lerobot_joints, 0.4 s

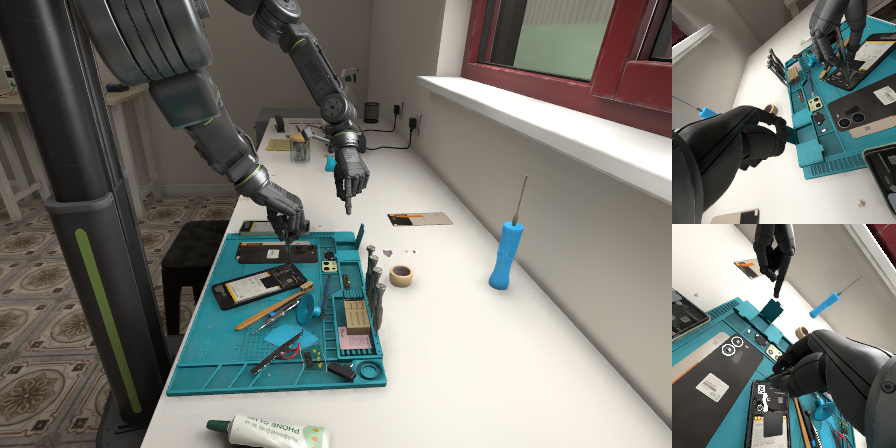R joints 16 53 -91 109 -24 -66 113, 274 -224 828, 1 -1 -100, 98 -19 1, 3, tips 12 32 105, 20 46 105, 5 47 105, -8 35 52, -18 33 47. L joints 58 -2 -120 53 114 -18 -45, 421 -119 842, -6 0 -100, -13 99 1, 0, tips 28 -65 79, 24 -89 104, 5 -33 54, -8 -32 49, -18 -31 46. Torso joints 924. Base. Camera 189 -866 1180, 25 86 -45, 96 -26 2
{"right_j1.pos": 15.7, "right_j2.pos": 53.5, "right_j3.pos": -90.9, "right_j4.pos": 109.3, "right_j5.pos": -24.3, "right_j6.pos": -65.8, "right_j7.pos": 112.6, "right_grip.pos": 3, "right_thumb_x.pos": 12.0, "right_thumb_y.pos": 31.6, "right_thumb_z.pos": 104.6, "right_index_x.pos": 20.0, "right_index_y.pos": 46.4, "right_index_z.pos": 105.0, "right_middle_x.pos": 5.0, "right_middle_y.pos": 47.1, "right_middle_z.pos": 105.4, "right_ring_x.pos": -8.4, "right_ring_y.pos": 34.6, "right_ring_z.pos": 52.1, "right_little_x.pos": -18.3, "right_little_y.pos": 33.3, "right_little_z.pos": 46.8, "left_j1.pos": 58.5, "left_j2.pos": -2.4, "left_j3.pos": -120.3, "left_j4.pos": 52.9, "left_j5.pos": 113.9, "left_j6.pos": -18.2, "left_j7.pos": -44.9, "left_grip.pos": 0, "left_thumb_x.pos": 27.7, "left_thumb_y.pos": -65.2, "left_thumb_z.pos": 79.1, "left_index_x.pos": 23.6, "left_index_y.pos": -89.1, "left_index_z.pos": 104.2, "left_middle_x.pos": 4.6, "left_middle_y.pos": -33.4, "left_middle_z.pos": 53.7, "left_ring_x.pos": -7.9, "left_ring_y.pos": -31.7, "left_ring_z.pos": 49.4, "left_little_x.pos": -18.2, "left_little_y.pos": -31.3, "left_little_z.pos": 46.2, "t1.pos": 923.8, "forward.pos": 0.0, "left.pos": 0.0, "turn_left.pos": 0.0}

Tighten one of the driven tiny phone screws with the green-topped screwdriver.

{"right_j1.pos": 16.4, "right_j2.pos": 55.0, "right_j3.pos": -91.3, "right_j4.pos": 111.0, "right_j5.pos": -24.5, "right_j6.pos": -64.4, "right_j7.pos": 110.6, "right_grip.pos": 0, "right_thumb_x.pos": 14.1, "right_thumb_y.pos": 36.6, "right_thumb_z.pos": 103.6, "right_index_x.pos": 19.7, "right_index_y.pos": 44.9, "right_index_z.pos": 104.6, "right_middle_x.pos": 4.9, "right_middle_y.pos": 45.9, "right_middle_z.pos": 105.2, "right_ring_x.pos": -8.4, "right_ring_y.pos": 34.7, "right_ring_z.pos": 52.0, "right_little_x.pos": -18.1, "right_little_y.pos": 33.3, "right_little_z.pos": 46.7, "left_j1.pos": 58.5, "left_j2.pos": -2.4, "left_j3.pos": -120.3, "left_j4.pos": 53.0, "left_j5.pos": 113.9, "left_j6.pos": -18.2, "left_j7.pos": -44.9, "left_grip.pos": 0, "left_thumb_x.pos": 27.7, "left_thumb_y.pos": -65.3, "left_thumb_z.pos": 78.9, "left_index_x.pos": 24.0, "left_index_y.pos": -92.3, "left_index_z.pos": 102.3, "left_middle_x.pos": 4.6, "left_middle_y.pos": -33.4, "left_middle_z.pos": 53.6, "left_ring_x.pos": -7.9, "left_ring_y.pos": -31.8, "left_ring_z.pos": 49.3, "left_little_x.pos": -18.1, "left_little_y.pos": -31.3, "left_little_z.pos": 46.1, "t1.pos": 923.8, "forward.pos": 0.0, "left.pos": 0.0, "turn_left.pos": 0.0}
